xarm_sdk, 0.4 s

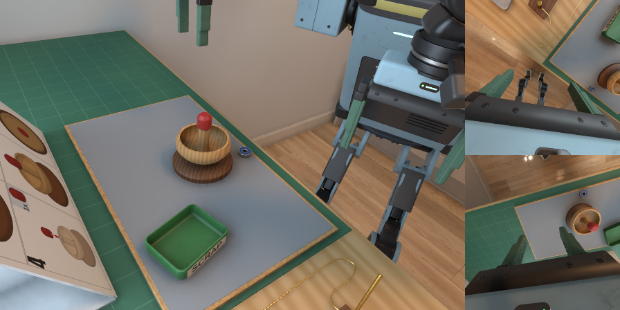R 389 -415 207, 0 0 -100, 43 90 0, 66. L 502 -10 176, 0 0 -100, 0 -100 0, 110. Base. Camera 908 -41 426, -70 -35 -63, -51 86 9
right.set_servo_cartesian([388.9, -414.5, 206.7, -179.9, -0.1, 154.4])
right.set_gripper_position(509)
left.set_servo_cartesian([501.6, -10.3, 175.8, -180.0, 0.0, 0.1])
left.set_gripper_position(850)
base.move(0.0, 0.0, 0.0)

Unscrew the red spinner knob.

right.set_servo_cartesian([448.1, -362.1, 187.4, -180.3, 0.2, 108.0])
right.set_gripper_position(342)
left.set_servo_cartesian([501.7, -10.3, 175.7, -180.0, 0.0, 0.1])
